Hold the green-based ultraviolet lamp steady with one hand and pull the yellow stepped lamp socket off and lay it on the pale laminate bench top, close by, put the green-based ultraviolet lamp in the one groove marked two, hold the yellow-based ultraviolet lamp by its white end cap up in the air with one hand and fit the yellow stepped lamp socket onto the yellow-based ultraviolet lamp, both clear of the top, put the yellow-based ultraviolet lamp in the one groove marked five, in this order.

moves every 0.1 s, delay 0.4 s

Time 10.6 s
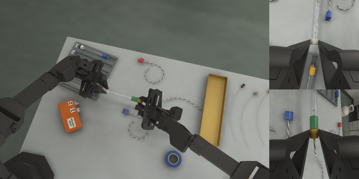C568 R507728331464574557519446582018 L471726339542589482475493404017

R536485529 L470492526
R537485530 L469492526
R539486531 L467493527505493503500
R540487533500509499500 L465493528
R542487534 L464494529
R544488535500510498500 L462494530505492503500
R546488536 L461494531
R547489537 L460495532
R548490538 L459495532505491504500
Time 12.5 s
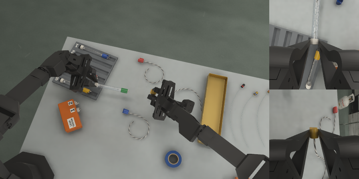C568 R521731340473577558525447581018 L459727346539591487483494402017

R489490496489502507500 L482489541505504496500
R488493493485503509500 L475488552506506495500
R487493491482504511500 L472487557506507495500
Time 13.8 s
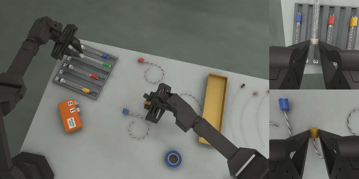C568 R513737329461589522537493593018 L442725381544589487464505407017

L502499506
L502494505
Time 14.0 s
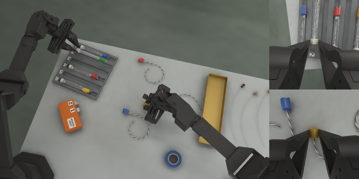C568 R512738328459589519538498593018 L438726387545588487461506408017

R502502503500500500500
hold
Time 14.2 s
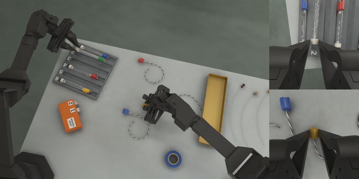C568 R511739328458589519538498592018 L437728389545588485460505409017

hold
R503505502
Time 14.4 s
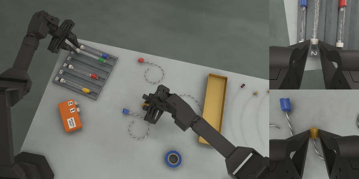C568 R511739328458589519538498592018 L437731389544588485460505409017

R504507502
R506510502499500499500
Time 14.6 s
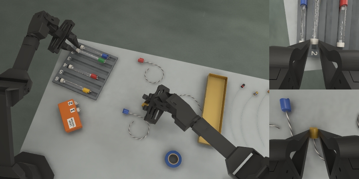C568 R511739329457588519538499592018 L437731389544588485460505409017

R507512501
R508514501
R508515502
hold
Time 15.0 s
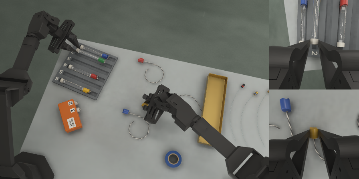C568 R511739329457588519538499592018 L437731389544588485460505409017

R508515501498501497500
hold
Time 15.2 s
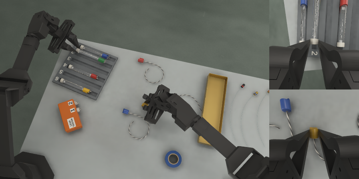C568 R511739329457588519538499593018 L437731389544588485460505409017

hold
R510517502
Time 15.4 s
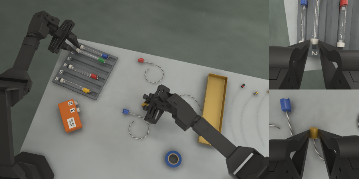C568 R511739329456588519538499593018 L437731389544588485460505409017

R511519502498502496500
R513521501497502495500
R514523501
R515525501
R516526501496502494500
R516527501
hold
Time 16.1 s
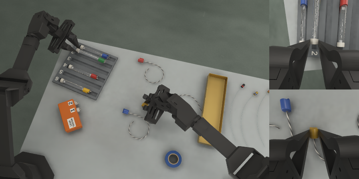C568 R511739329457588519538498592018 L437731389544588485460505409017

hold
R516527501496501495518
hold
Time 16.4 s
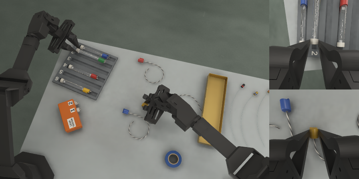C568 R511739329457588519538498592018 L437731389544588485460505409017

hold
hold
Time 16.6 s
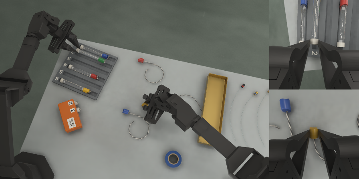C568 R511739329457588520539498592018 L437731389544588485460505409017

hold
hold
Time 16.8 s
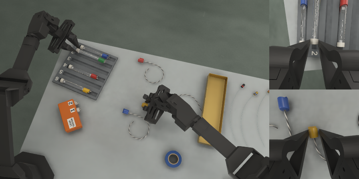C568 R512740329457588520539498592027 L437731389544588485460505409017

R511522495 L502490503
R510512496497500496500 L502493502502501500500
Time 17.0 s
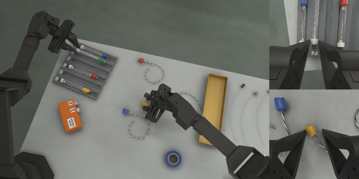C568 R512740330457588520540498592036 L437731389544588485460505409017

R509501497499500497500 L501498500501501500500
R510492495501500497500 L501504499
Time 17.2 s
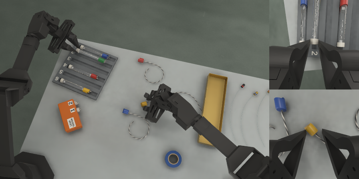C568 R512740330457588520540498592036 L437731389544588485460505409017

R510484494504500497500 L501508499501501500500
R508477491509499496500 L501509499
R505471490513499496500 L502508499
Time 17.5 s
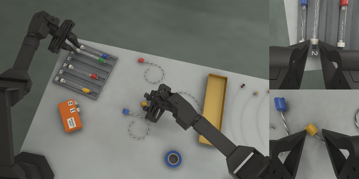C568 R512740330457588520540498592036 L437731389544588485460505409017

R501468489515499497500 L502505500
R497466491514499499500 L503502501
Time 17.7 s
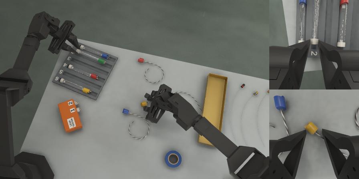C568 R513740330458588521540498592036 L437733389544588485459504409017

R495467495511498501500 L503498502
R495470498508499502500
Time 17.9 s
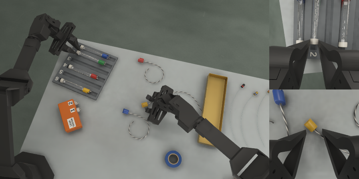C568 R516740328461589523540494591036 L437735389544589484459504409017

hold
hold
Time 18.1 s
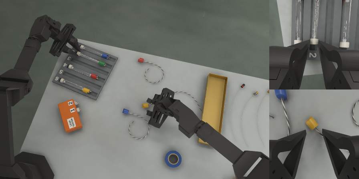C568 R517739326465589528539487591036 L437737388544589484459504409017

L503494502501501500510
L503494502501501500509
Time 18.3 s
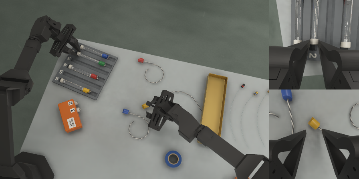C568 R516738325465588532538482591036 L437737389544589485459504409017

L503493502
hold
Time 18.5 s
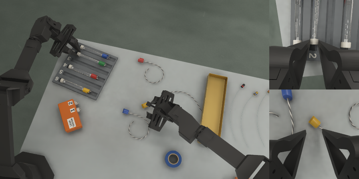C568 R517738325466588532538481591036 L437738389544589484459504409017

hold
hold
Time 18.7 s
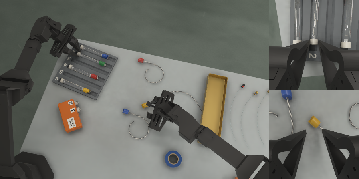C568 R517738325466588533538481591036 L437738388544589484459504409024

R496473505504498504500 L499479505504500499500
R498473507505495504500 L495466508506500498500
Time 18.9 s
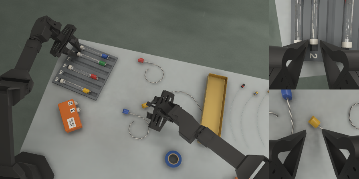C568 R517738325466588533538481591036 L437738388544588484459503409026

R498472509506489504500 L489457506
R499471510507485505500 L483450503
R500474512506481505500 L476450491
R499478512506480505500 L473457476505499500500
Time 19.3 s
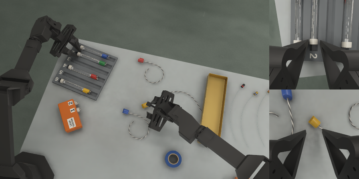C568 R517738325466588532537481591036 L437738388544588483459503409026

R498478511506479505500 L471468460503498501500
R497478511506479505500 L470474451501498502505
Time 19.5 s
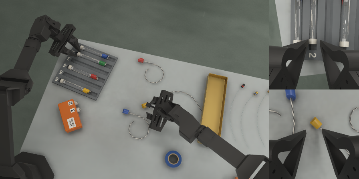C568 R516737325463588531530480593036 L436736388544588483458503409026

R497480510506478505500 L470479445501498502500
R497480510506478505500 L471483444500498502500
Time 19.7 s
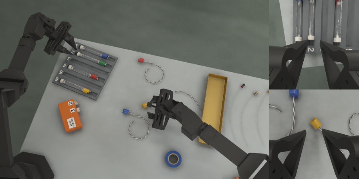C568 R517737326459587528520478596036 L432730386544588484458505409026

R498480510506478505500 L477489452
R498480510506478505500 L485494463501499501500
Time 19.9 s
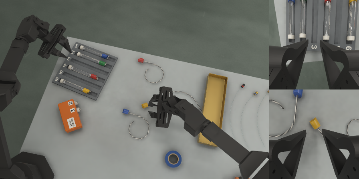C568 R517735326455586525508476597036 L428728380544589484459504409028

R498481509506479505500 L495501476501500501500
R499482509506480505500 L503505486500500500500
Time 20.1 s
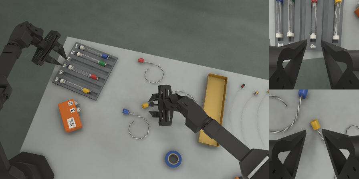C568 R516735327451585520496474597036 L424727371543589483460502409031

R499482508505484505500 L505502494
R499483508504488504500
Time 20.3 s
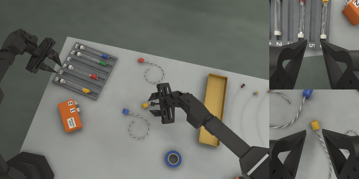C568 R516734327447584516484472595036 L420727363542589482460500408031

hold
hold
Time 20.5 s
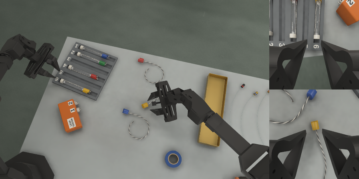C568 R516733328445583511473470591036 L419729358542589481461498408031

hold
R499485506503499503500
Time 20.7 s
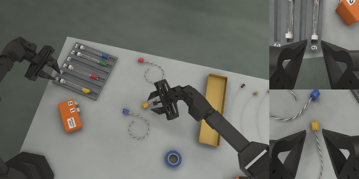C568 R516733328443582507465468588036 L419731357542589480461498408031

hold
hold
